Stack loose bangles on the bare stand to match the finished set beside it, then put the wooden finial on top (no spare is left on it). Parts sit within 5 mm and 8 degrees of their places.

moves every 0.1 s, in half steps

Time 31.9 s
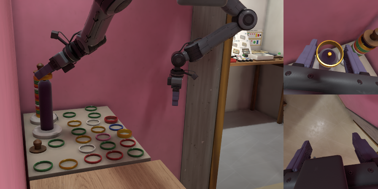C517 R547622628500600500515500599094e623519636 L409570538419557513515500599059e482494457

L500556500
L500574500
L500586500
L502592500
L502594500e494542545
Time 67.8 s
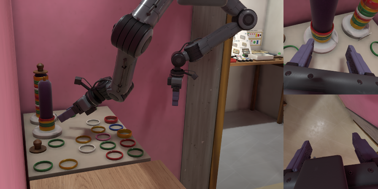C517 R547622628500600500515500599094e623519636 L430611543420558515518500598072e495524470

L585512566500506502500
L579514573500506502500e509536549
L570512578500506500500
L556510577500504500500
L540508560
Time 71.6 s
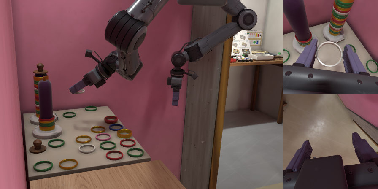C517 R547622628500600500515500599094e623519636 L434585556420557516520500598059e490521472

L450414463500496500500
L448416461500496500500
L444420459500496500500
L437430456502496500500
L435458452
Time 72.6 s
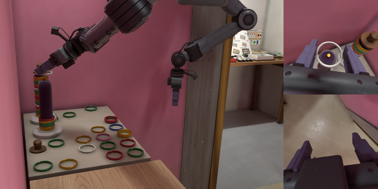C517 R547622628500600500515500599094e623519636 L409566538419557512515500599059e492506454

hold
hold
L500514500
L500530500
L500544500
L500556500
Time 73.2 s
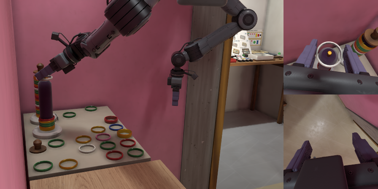C517 R547622628500600500515500599094e623519636 L409572538419557512515500599059e492508456

L500572500
L500584500
L502592500
L502592500
L500584500
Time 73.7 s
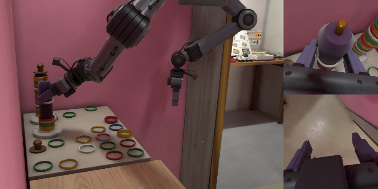C517 R547622628500600500515500599094e623519636 L409595538419557512515500599059e492518465

L500572500
L500550500
L502530500
L502514500
L500504500
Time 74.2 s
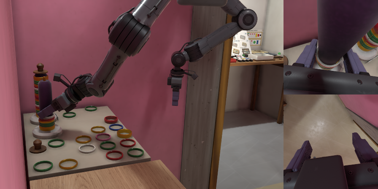C517 R547622628500600500515500599094e623519636 L409608538419557512515500599059e493523472

hold
hold
hold
L500500500500500500513
hold
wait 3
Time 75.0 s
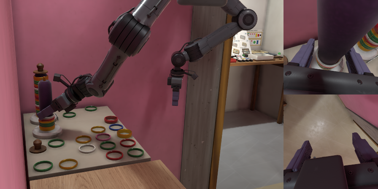C517 R547622628500600500515500599094e623519636 L409608538419557512515500599072e493523472

hold
L504500500
L518500496
L535500493500502500500
L557504484500510500500
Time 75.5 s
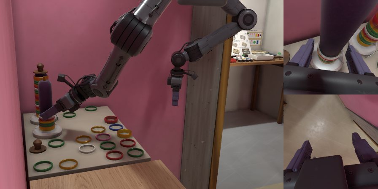C517 R547622628500600500515500599094e623519636 L415608537419557514517500599072e494523470

L568506471500520500500
L557514448500528500500
L538522432500534500500
L515524426500532500500
L499522430500528500500
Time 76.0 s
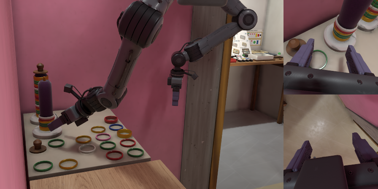C517 R547622628500600500515500599094e623519636 L426613520426557535543501590072e501515456

L499516450500518500500
L503510470500508500500
L503506488
L500502496
hold
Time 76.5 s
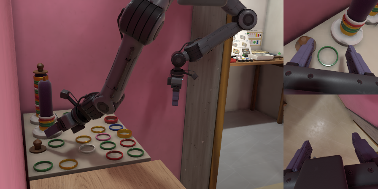C517 R547622628500600500515500599094e623519636 L426615514428557539548501588072e501512453

hold
L496510502e491504509
L492522505
L491536507
L494544505
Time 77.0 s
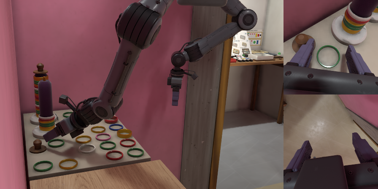C517 R547622628500600500515500599094e623519636 L424621515428557539548500588072e500516457

L498536502
L500522500
L498510498
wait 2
L502504500502500498483
hold
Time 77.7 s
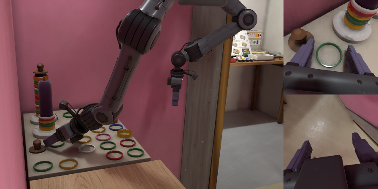C517 R547622628500600500515500599094e623519636 L424625516428557539548501588071e500520461

hold
L502504500500500498500
hold
hold
L504502502500500498497
L504488502
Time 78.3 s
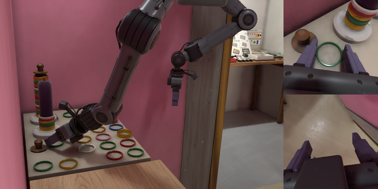C517 R547622628500600500515500599094e623519636 L424625515428557539548501588057e500519461

L502468504
L503440510500496500500
L508418523500494500500
L513408533502490500500
L514404537500488500500
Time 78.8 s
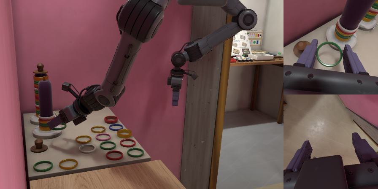C517 R547622628500600500515500599094e623519636 L426607520426557536543500590057e501510451

L514404541500486500500
L510406543500484500500e497476486
L508406543500484500500e491482493
L504406544500484502500e490488499
L496408543502484502500
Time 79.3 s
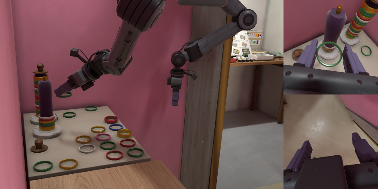C517 R547622628500600500515500599094e623519636 L429580532422557524530501596057e500503448

L488412543502486500500
L471424537500488500500
L454444527500488500500
L434478508500490500500
L425506493500492500500
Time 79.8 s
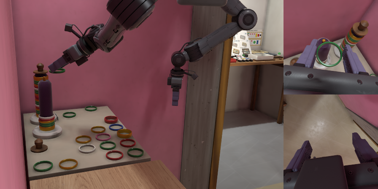C517 R547622628500600500515500599094e623519636 L419563540419557515518500598057e494503452

L439514488500494500500
L461514490
L483508494
L496502498
hold
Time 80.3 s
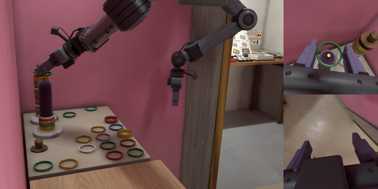C517 R547622628500600500515500599094e623519636 L409566538419557513515500599057e492504454

hold
L502514500
L504528500
L502542500
L500552500
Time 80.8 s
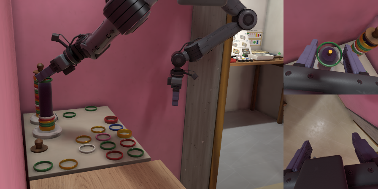C517 R547622628500600500515500599094e623519636 L409573538419557513515500599057e491507456

L500566500
L500578502
L502586500
L502586500
L502580500
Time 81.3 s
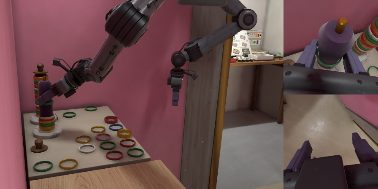C517 R547622628500600500515500599094e623519636 L409595538419557513515500599057e491516464

L500568500
L500548500
L500526500
L502512498
hold
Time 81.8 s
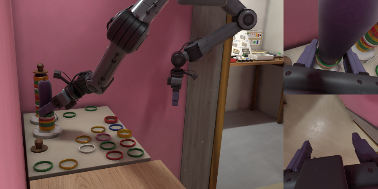C517 R547622628500600500515500599094e623519636 L410605538419557513515500599057e492521470

L500500500
hold
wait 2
L500500500500500500515
hold
hold
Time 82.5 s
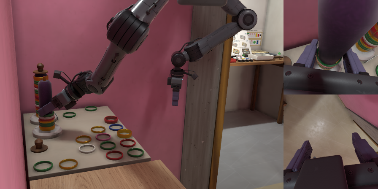C517 R547622628500600500515500599094e623519636 L409605538419557513515500599057e492521470

hold
hold
hold
L508500499
L520500496
